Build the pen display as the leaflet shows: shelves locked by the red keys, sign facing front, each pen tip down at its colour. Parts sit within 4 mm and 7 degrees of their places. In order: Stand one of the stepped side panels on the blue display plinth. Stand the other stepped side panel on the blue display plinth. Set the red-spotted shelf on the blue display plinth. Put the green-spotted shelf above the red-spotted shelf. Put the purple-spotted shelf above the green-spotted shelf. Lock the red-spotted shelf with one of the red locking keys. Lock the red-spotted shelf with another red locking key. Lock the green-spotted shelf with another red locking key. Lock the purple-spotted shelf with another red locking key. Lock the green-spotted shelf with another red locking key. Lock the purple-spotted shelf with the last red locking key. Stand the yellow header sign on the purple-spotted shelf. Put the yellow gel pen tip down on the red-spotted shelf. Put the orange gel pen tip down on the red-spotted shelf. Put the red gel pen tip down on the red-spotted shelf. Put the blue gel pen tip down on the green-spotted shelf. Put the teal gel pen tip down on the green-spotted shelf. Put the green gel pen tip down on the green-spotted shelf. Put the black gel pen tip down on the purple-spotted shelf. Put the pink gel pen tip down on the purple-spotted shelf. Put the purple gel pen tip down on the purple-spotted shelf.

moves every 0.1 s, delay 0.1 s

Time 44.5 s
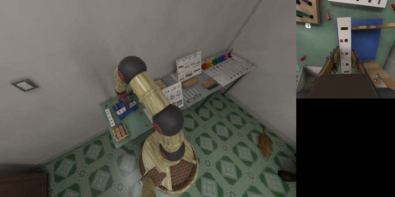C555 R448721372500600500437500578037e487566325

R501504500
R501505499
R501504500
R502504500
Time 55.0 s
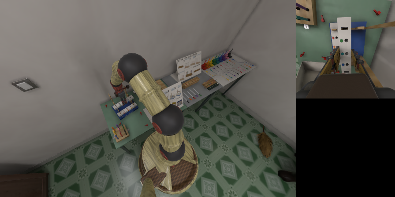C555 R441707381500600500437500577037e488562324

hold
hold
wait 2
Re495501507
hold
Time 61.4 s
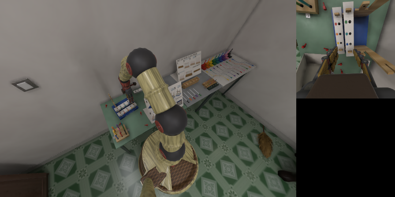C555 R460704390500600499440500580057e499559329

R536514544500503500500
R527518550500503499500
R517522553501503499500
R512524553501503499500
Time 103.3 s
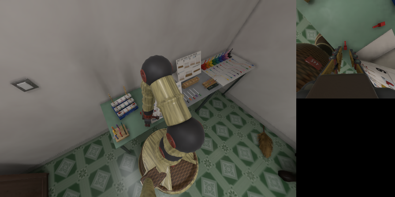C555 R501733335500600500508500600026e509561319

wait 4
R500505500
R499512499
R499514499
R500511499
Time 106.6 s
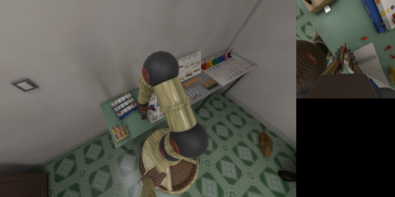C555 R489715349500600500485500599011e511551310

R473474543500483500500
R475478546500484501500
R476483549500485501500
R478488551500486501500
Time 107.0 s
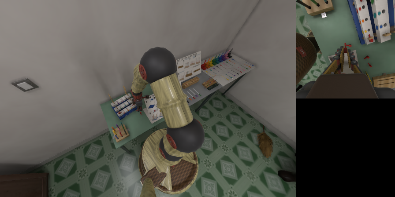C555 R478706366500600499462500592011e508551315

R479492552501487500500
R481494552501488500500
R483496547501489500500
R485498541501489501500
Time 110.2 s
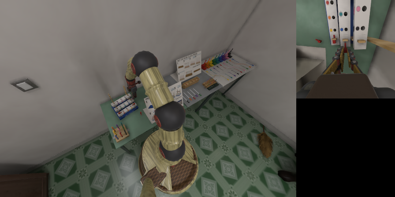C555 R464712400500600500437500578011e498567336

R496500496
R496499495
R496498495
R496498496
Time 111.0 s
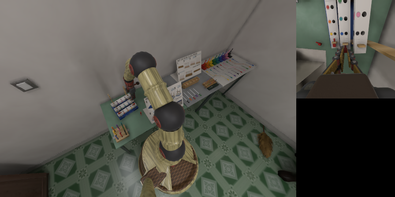C555 R461713397500600500437500577011e496567334

hold
hold
R501498500500500501510
R501498500500500501507
hold
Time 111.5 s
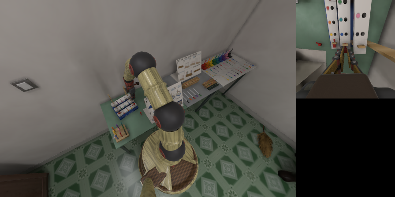C555 R461713397500600500437500578011e497567335

R501498499500500500500
hold
R501498499
hold
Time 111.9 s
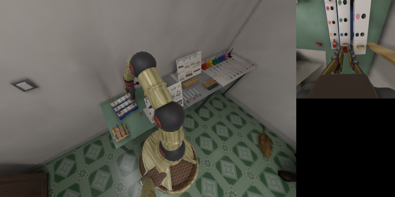C555 R461713398500600500437500578018e497567335

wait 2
R502498500
R504498501
R505498503
R506499502
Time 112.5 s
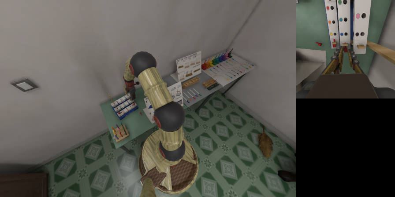C555 R461713398500600500437500578018e497567335

R506499502
R505499499
R504498497
R504498495
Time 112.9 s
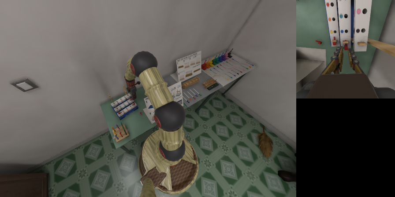C555 R463713399500600500437500578018e498567335

R504498495
R503498495
R500498496
R498498496
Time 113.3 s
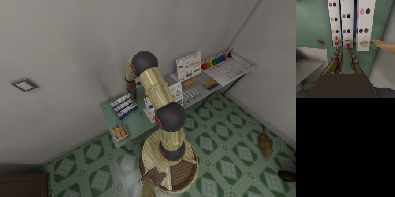C555 R464713397500600500437500578018e498566334

R497499496
R497499496
R498498496
hold
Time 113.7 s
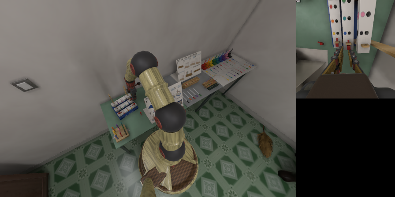C555 R463713396500600500437500578018e498566333

hold
R502498500
R502498501
R502498501
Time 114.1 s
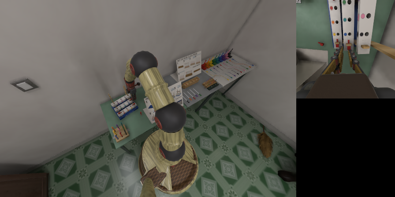C555 R463713395500600500437500578018e498565333

hold
hold
hold
R501491499
R502485500
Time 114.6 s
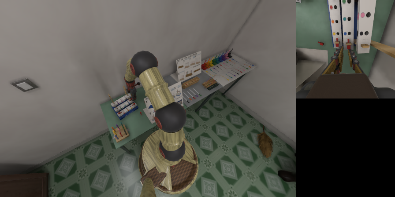C555 R463713396500600500437500578018e498565333

R505483502500499500500
R511490503500498500508
R521502508500496500500
R531513514500493500500
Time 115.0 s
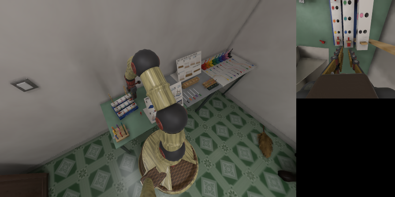C555 R466708397500600500435500576018e501563333

R541522519500491500500
R546525522500490500500
R550527521500490500500
R550526521501490499500
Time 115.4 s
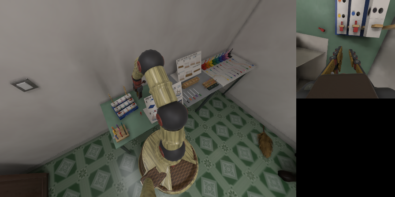C555 R482717404499600499426500568026e508569341

R549526521501490499500
R546525520501490499500
R540522518501491500500
R532517513501493500500
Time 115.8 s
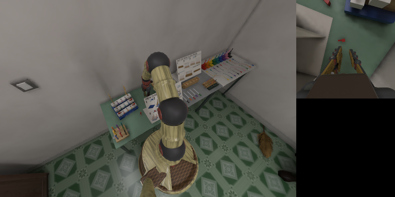C555 R500728413499600499418500557026e516577350

R521511509501496499500
R513506505501497499500
hold
R502499499
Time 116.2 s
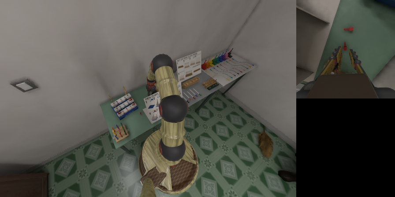C555 R508733417499600499414500552026e519581353

hold
hold
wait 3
R499498498
hold
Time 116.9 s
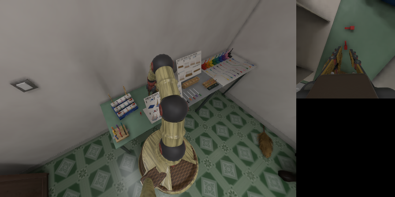C555 R508733417500600500414500552026e519581353

hold
hold
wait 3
R499505499
R499511498
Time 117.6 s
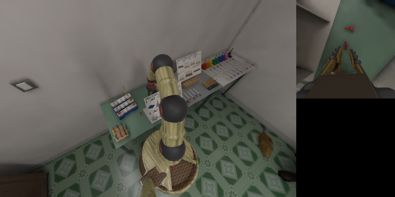C555 R508733417500600500414500552026e519581353

R499514497
R499511498
R499505499
hold
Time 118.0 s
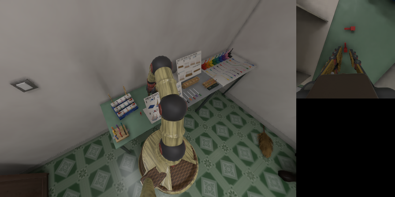C555 R508739416500600499414500552026e518584355

hold
R500498499501500500474
hold
hold
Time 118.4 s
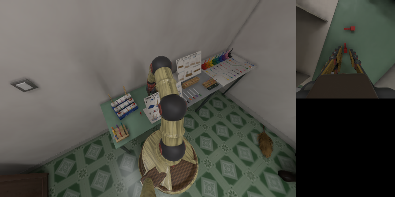C555 R507739416500600500414500552026e518584355

hold
hold
hold
hold
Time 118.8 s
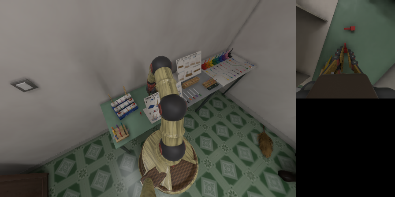C555 R507739416500600500414500552011e518584355

hold
hold
hold
hold
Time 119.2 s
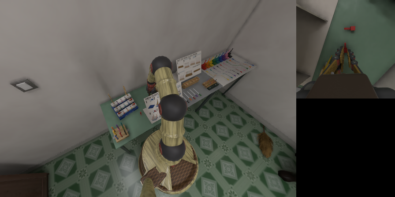C555 R507739416500600500414500552011e518584355

hold
R500491498
R498483498
R492469498
R484462496
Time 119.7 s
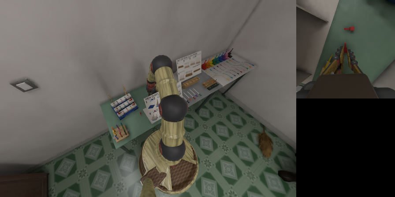C555 R506733416500600500414499552011e518580352

R472460495499504500500
R462466493499509500500
R455469493499511500500
R451469493500511500500
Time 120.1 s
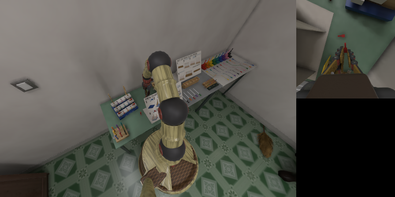C555 R493719414500600500420500560011e512572346

R449468492500510501500
R449468491499510501500
R451468492499509501500
R454470493499509501500
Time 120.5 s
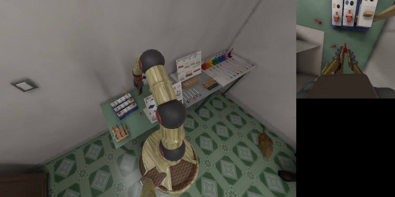C555 R473707411500600500429500570011e504567339

R460476493500509501500
R467481495500508501500
R476492496500505500500
R483501497
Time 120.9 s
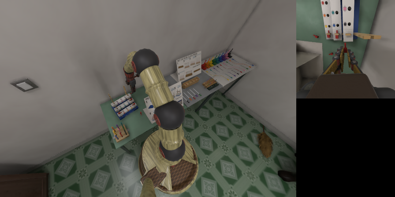C555 R460700410500600500436500577011e498565336

R491508498500501501500
R497509499500501501500
R501505499
hold
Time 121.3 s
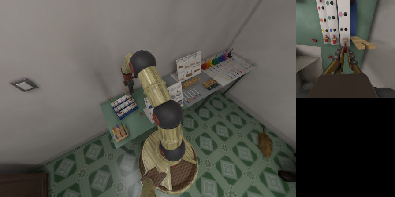C555 R457704409500600500437500578011e496567337

hold
hold
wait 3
R501499500
R502499500
